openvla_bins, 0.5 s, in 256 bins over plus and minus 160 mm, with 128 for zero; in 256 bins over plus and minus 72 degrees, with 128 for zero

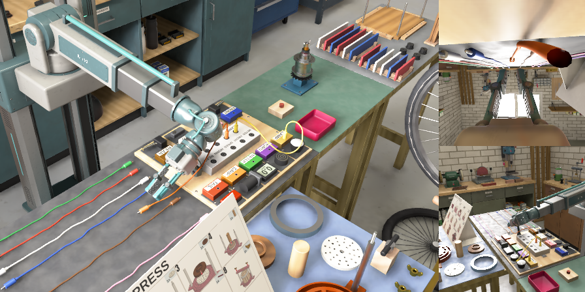R -170 121 1286, -62 76 -17, 72 47 -52, 20. Camera 960, 5 -77 -63

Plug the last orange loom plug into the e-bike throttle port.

119 149 132 126 130 133 53
